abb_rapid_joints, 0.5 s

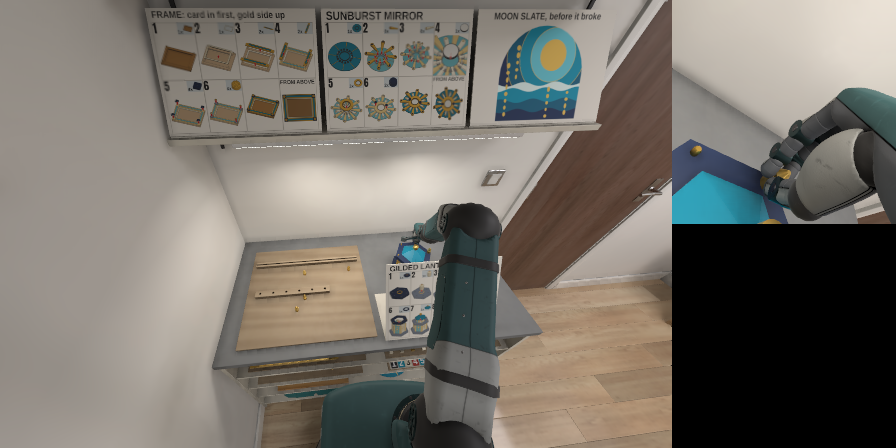R joints 16 53 88 -6 -6, 719 -183 964, 12 -10 -99, 97 -20 14, 0, tips 13 41 122, 23 52 124, 5 60 125. Torso joints 748. Base. Camera 21 174 1706, 74 1 -68, 1 -100 0
MoveAbsJ [16.5,52.9,88.4,-6.5,-5.8], vmax, fine, tool0;
g_MoveTo 0.0;
Set_thumb [13.0,41.0,122.3];
Set_index [23.0,52.1,124.1];
Set_middle [5.3,59.8,125.0];
Set_torso [748.0];
Set_base [0.0,0.0,0.0];

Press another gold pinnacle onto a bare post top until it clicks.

MoveAbsJ [16.4,52.2,88.3,-5.0,-6.2], vmax, fine, tool0;
Set_thumb [13.0,41.8,122.1];
Set_index [23.3,52.3,124.1];
Set_middle [5.5,58.4,124.0];
